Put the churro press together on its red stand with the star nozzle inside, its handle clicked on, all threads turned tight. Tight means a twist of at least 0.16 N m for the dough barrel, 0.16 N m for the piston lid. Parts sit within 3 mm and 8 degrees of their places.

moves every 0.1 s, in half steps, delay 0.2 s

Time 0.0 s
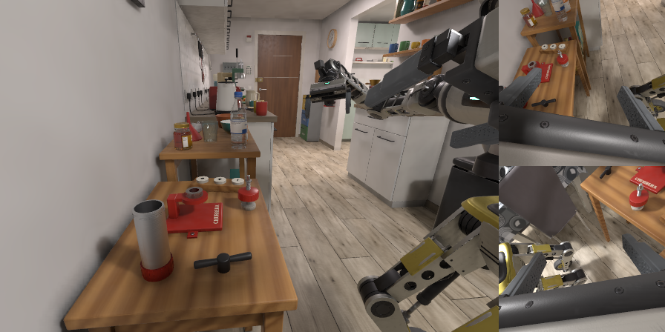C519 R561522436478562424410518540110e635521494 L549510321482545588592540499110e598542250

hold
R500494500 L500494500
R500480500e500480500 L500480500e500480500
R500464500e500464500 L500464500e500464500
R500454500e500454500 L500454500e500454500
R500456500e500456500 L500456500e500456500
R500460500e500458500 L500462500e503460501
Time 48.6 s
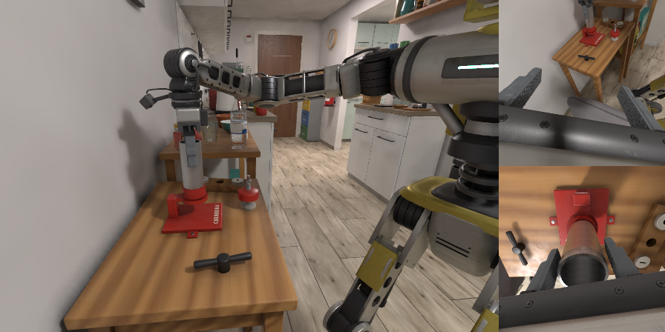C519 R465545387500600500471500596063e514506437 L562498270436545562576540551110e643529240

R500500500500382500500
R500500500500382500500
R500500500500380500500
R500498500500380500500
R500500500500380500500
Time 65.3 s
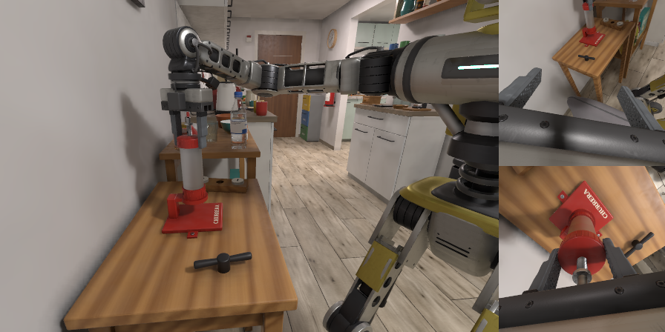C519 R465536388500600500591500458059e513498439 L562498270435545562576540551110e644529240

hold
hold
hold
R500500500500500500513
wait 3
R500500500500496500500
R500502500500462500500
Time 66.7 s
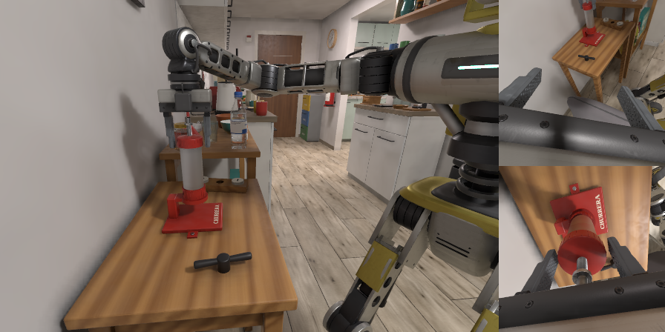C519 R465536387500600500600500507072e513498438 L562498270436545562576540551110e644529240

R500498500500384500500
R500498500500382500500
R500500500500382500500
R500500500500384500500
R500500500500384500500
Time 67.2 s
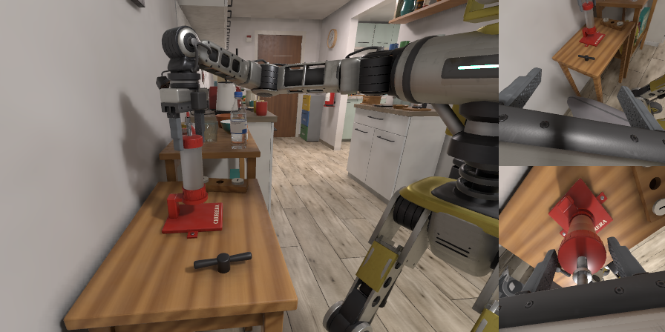C519 R465536387501600500541500591072e513498438 L562498270436545562576540551110e644529240

R500500500500384500500
R499500498500384500500e501492502
R499500498500384500500
R500500500500384500500
R500500500500382500500
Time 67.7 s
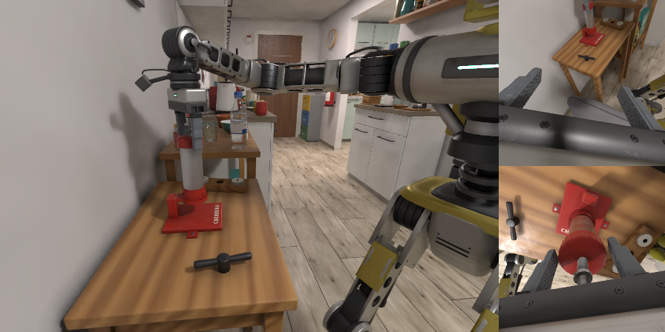C519 R465536387500600501432500573072e513497438 L562498270436545562576540551110e644529240

R500500500499382498500
R500500500499384498500
R500500500500384500500
R500500500498386501500
R500500500500402500500
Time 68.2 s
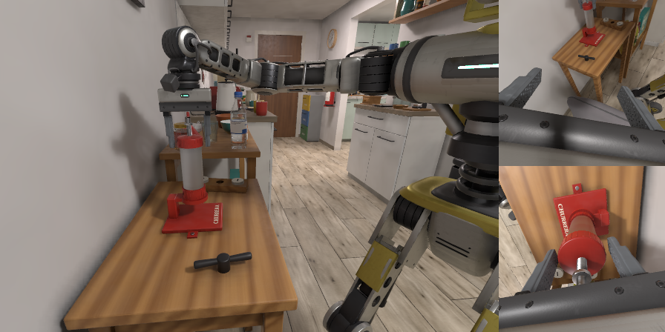C519 R465536387500600501401500485072e513497438 L562498270436545562576540551110e644529240

R500500500500426500479
R500500500500456500500
hold
hold
R498500501500504500500
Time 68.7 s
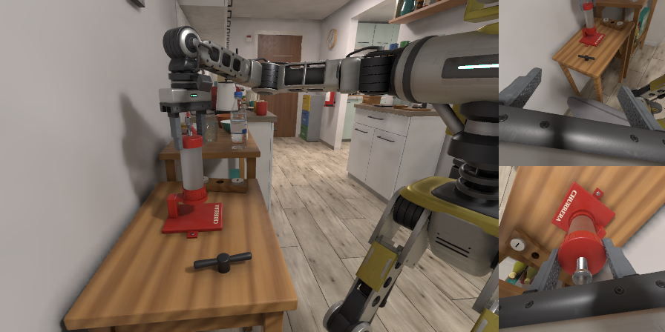C519 R465536387500600500440500420058e513497439 L562498270436545562576540551110e644529240

R498500501500538500490
R498500501500580500500
R498500501500606500500
R498500501500612500500e501494502
R500500500500614500500
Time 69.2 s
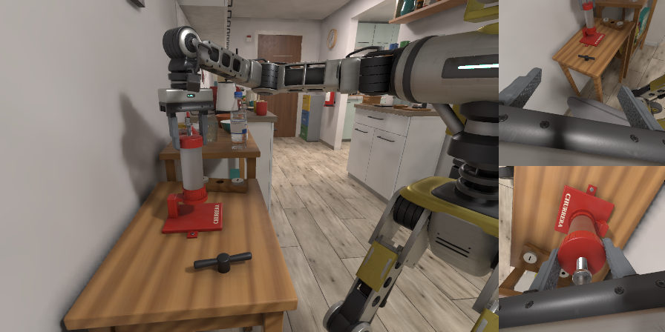C519 R465536387500600500415500447058e513497439 L562498270435545562576540551110e644529240

R500500500500614500500
R500500500500612500500
R500500500500612500500
R500500500500612500500
R500500500500610500500
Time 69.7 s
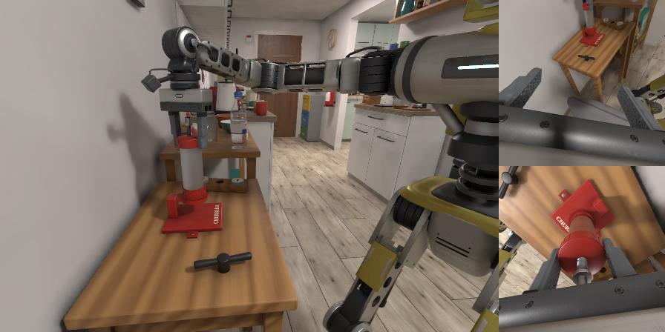C519 R465536387500600500411500546058e513496438 L562498270436545562576540551110e644529240

R500500500500610500500
R502500499500612500500
R502500499500612500500
R502500499500612500500
R502500499500612500500
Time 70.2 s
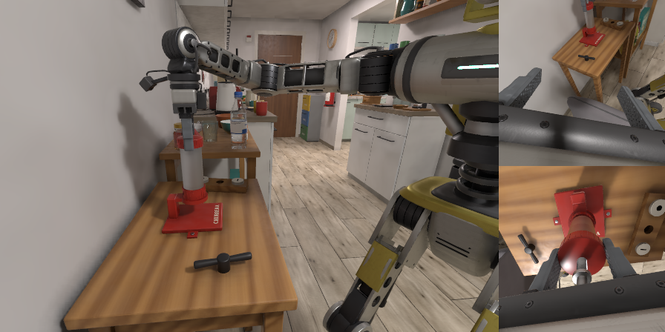C519 R465536387500600500483500599058e513497438 L562498270436545562576540551110e644529240

R501500497502612499500e500494500
R501500497502610499500
R501500497500610500500
R501500497500612500500
R501500497502612499500
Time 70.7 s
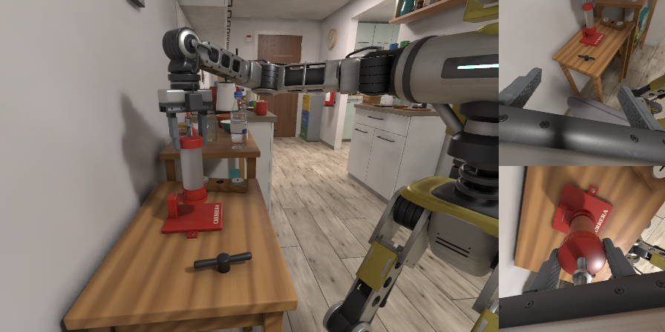C519 R465536388500600499582500558058e513497439 L562498271436545562576540551110e644529240

R501500497500612500500
R501500497500608500500
R499500496500574500500
R499500496500530500500
R499500496500506500500
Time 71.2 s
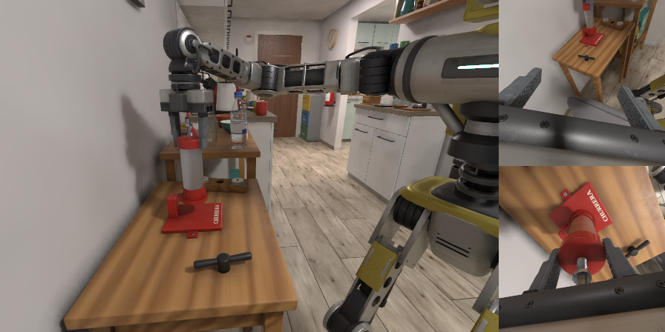C519 R465536388500600500593500463058e513498439 L562498271436545562576540551110e644529240

hold
R500500500500500500500
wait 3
R499500498500500500513
hold
hold
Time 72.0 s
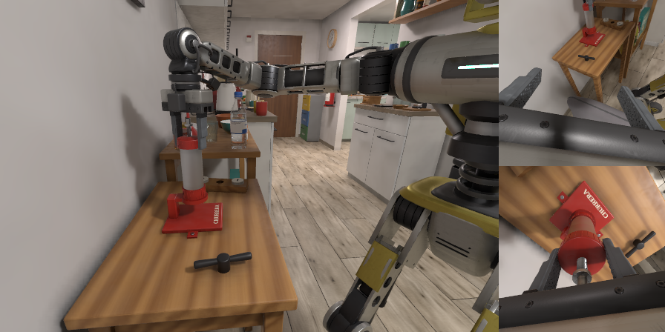C519 R465536388500600500590500457058e513498439 L562498270435545562576540551110e644529240

hold
R501500502500498500500
R500500500500468500500
R499500498500424500500
R499500498500394500500
R499500498500384500500
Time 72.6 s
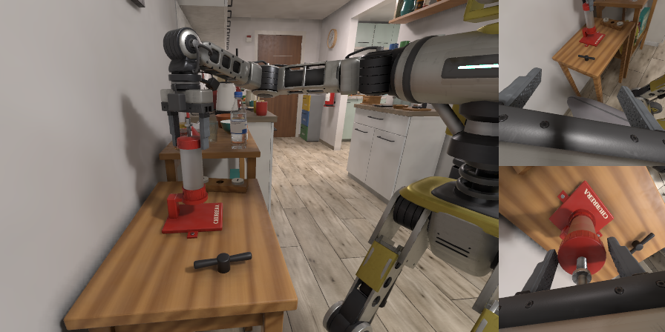C519 R465536388500600500594500465071e513498439 L562498270436545562576540551110e644529240

R500500500500382500500
R500500500500384500500
R500500500500384500500
R500500500500384500500
R500500500500382500500
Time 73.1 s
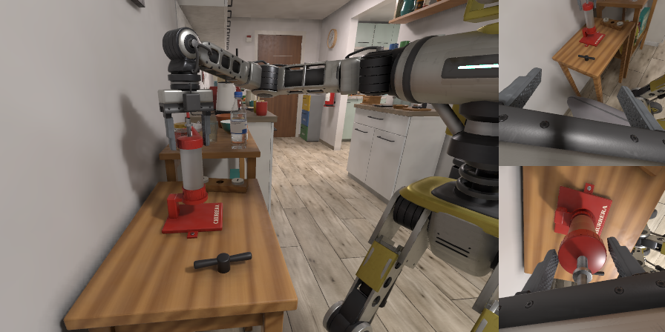C519 R465536387500600500579500562071e513498438 L562498270436545562576540551110e644529240

R500500500500382500500
R500500500500384500500
R500500500500384500500
R500500500500384500500
R500500500500382500500e501494502
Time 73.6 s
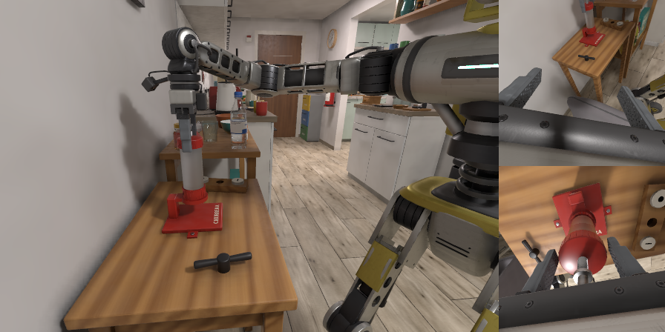C519 R465536387500600500493500600071e513498438 L562498270436545562576540551110e644529240

R500500500500382500500
R500500500500384500500
R500500500500384500500
R500500500500384500500
R500500500500384500500
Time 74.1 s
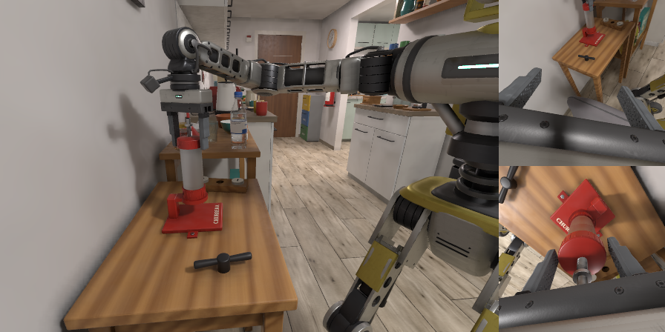C519 R465536387500600500405500532071e513497438 L562498270435545562576540551110e644529240

R500500500500384500500
R500500500500398500500
R500500500500420500480
R500500500500450500500
R499500498500478500500
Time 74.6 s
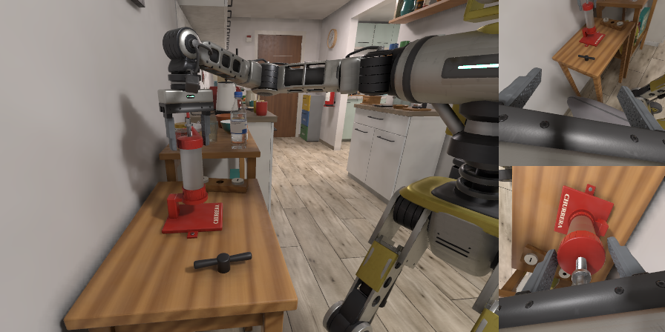C519 R465536387500600500424500435071e513497439 L562498270436545562576540551110e644529240

hold
hold
R497500499500530500490
R497500499500574500500e500496500
R499500498500604500500
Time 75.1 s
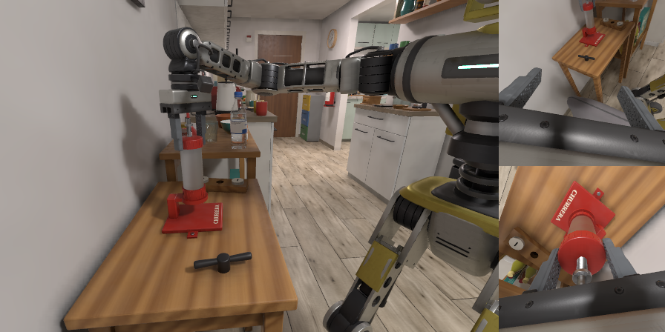C519 R465536387500600500441500419059e513497439 L562498271436545562576540551110e644529240

R500500500500612500500
R500500500500614500500
R500500500500612500500
R500500500500612500500
R500500500500612500500
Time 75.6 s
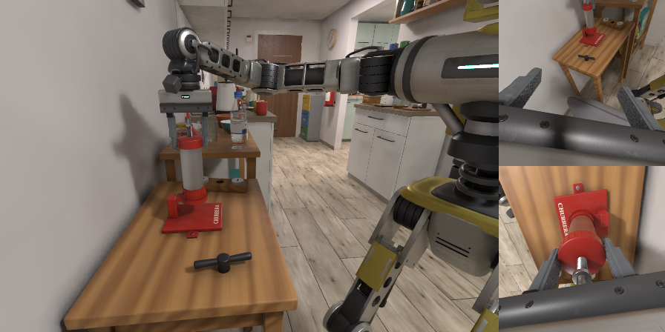C519 R465536387500600500400500492059e513497438 L562498270436545562576540551110e644529240

R500500500500612500500
R500500500500612500500e501496502
R500500500500612500500
R500500500501612502500
R502500499501610502500
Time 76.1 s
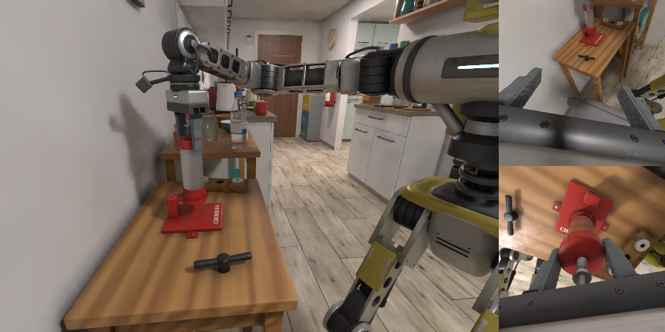C519 R465536387501600500442500581059e513497438 L562498270436545562576540551110e644529240

R502500499500610500500
R501500497500612500500
R501500497500612500500
R501500497500612500500
R501500497500612500500
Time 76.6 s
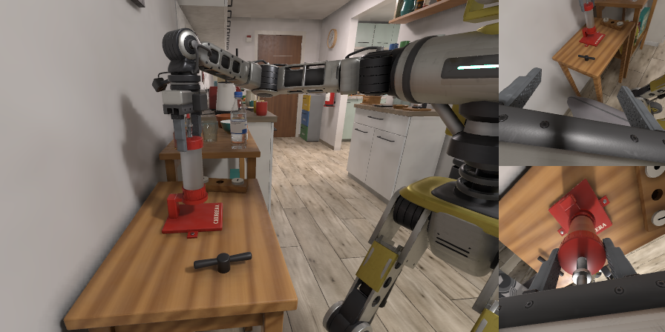C519 R465537388500600500539500592059e513498439 L562498271436545562576540551110e644529240

R501500497500610500500
R501500497500610500500
R501500497500612500500e500498500
R499500498500612500500
R499500498500582500500
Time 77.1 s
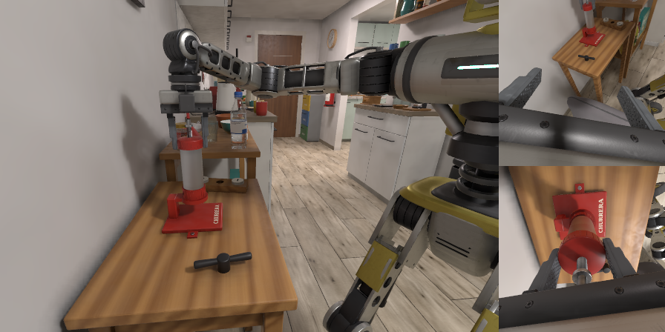C519 R465537388500600500599500514059e513499439 L562498271436545562576540551110e644529240

R499500498500538500500
hold
hold
R499500496500500500513
hold
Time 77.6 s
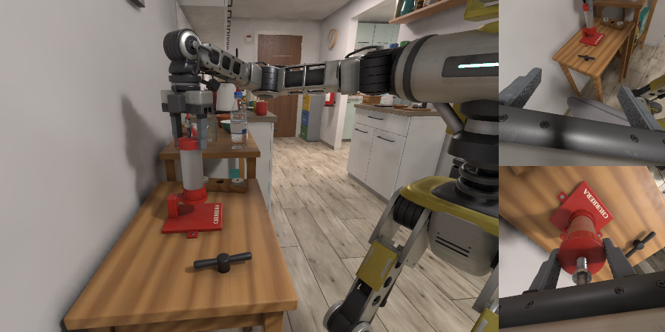C519 R465537388500600500590500457059e513499439 L562498271436545562576540551110e644529240

hold
R501500502
R501500502500488500500
R500500500500446500500
R500500500500406500500
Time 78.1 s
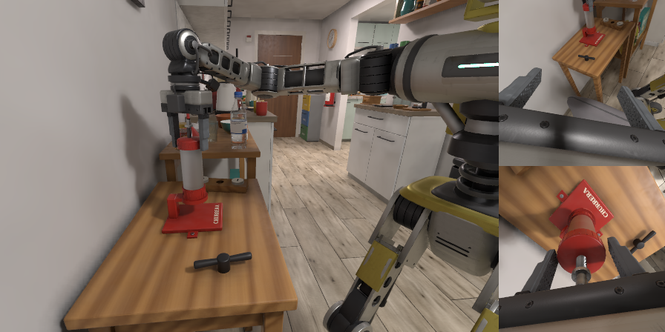C519 R465537387500600500590500457072e513499438 L562498270435545562576540551110e644529240

R500500500500388500500
R500500500500384500500
R500500500500384500500
R500500500500384500500
R500500500500382500500
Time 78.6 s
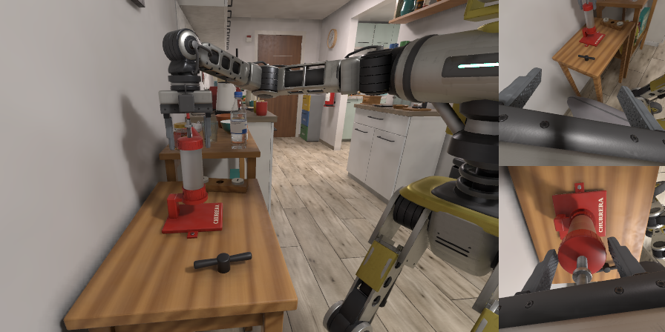C519 R465537387500600499594500534072e513499438 L562498270435545562576540551110e644529240

R500500500500382500500
R500500500500384500500
R500500500500384500500e501490504
R500500500500384500500
R500498500500384500500
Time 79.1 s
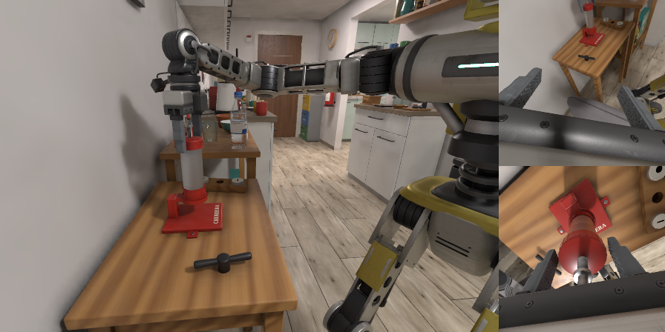C519 R465537387501600500525500597072e513498438 L562498270436545562576540551110e644529240

R500500500500382500500
R500500500500382500500
R500500500500384500500
R500500500500384500500
R500500500500384500500
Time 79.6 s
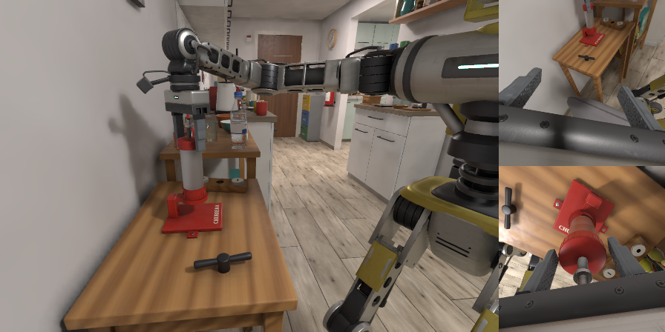C519 R465537387500600500420500560072e513497438 L562498270435545562576540551110e644529240

R500500500500384500500
R500500500500384500500
R500500500499388498500
R500500500499408498500
R500500500500434500479
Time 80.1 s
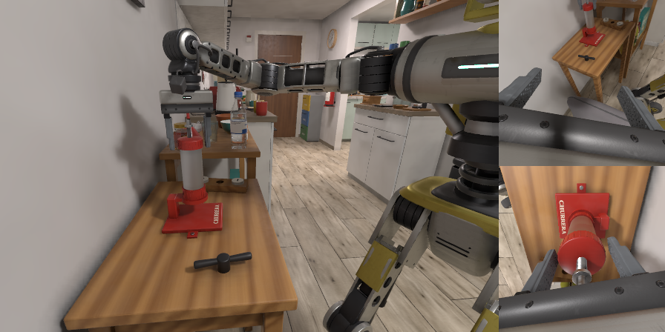C519 R465537387500600500409500459072e513497439 L562498270436545562576540551110e644529240

R500500500500466500500
hold
hold
R497500499500510500500
R497500499500552500500
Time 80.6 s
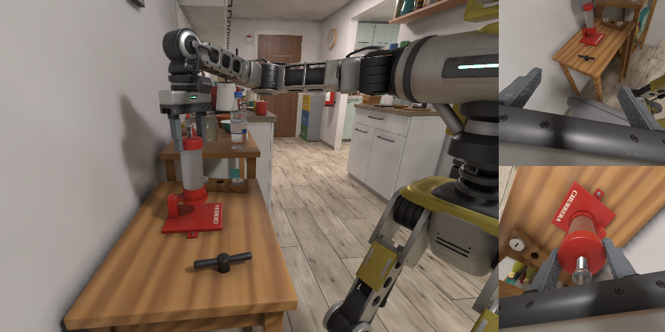C519 R465537387500600500441500420059e513497439 L563498271436545562576540551110e644529240

R497500499500594500500
R498500501501614502500e501496502
R498500501501618502500
R500500500501618502500
R500502500501618502500
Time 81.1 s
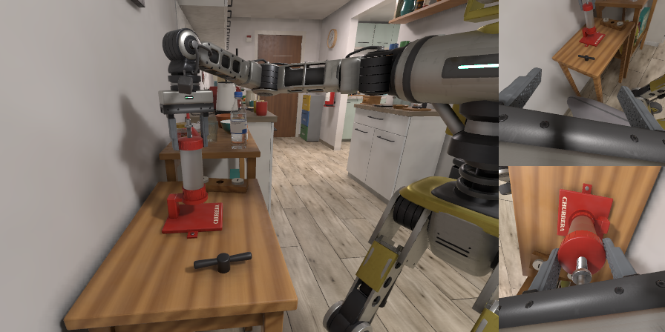C519 R465537387500600500407500463059e513497439 L562498270435545562576540551110e644529240

R500502500501616502500
R500502500501616502500
R500502500501616502500
R500502500500616500500
R500502500502616499500
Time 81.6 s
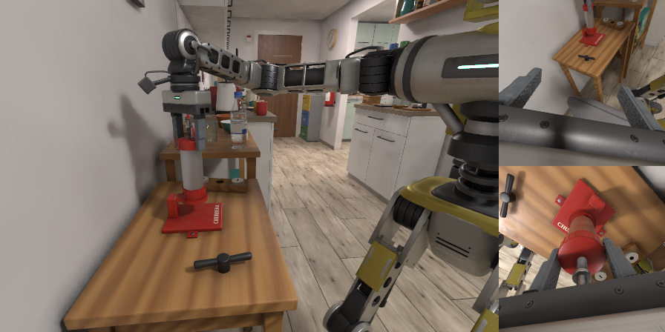C519 R465537387500600500424500565059e513498438 L562498270435545562576540551110e644529240

R502502499502616499500e500498500
R502502499502616499500
R502502499502616499500
R502502499502616499500
R501502497502616499500
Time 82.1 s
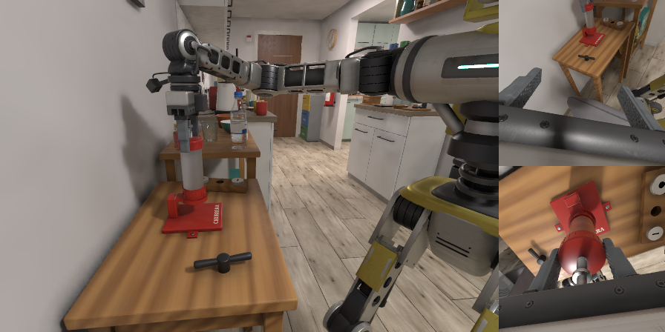C519 R465537387500600499509500600059e513498439 L562498271436545562576540551110e644529240

R501500497502616499500
R501500497502614499500
R501500497500600500500
R501500497500586500500e497496497
R501500497499572498500
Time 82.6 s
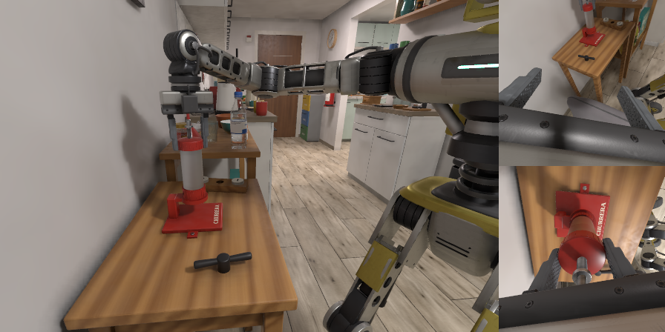C519 R465537388500600500595500530059e513499439 L562498271436545562576540551110e644529240

R499500496499564498500
R499500496500554500500
R499500496500542500500
R500500500500526500500
hold
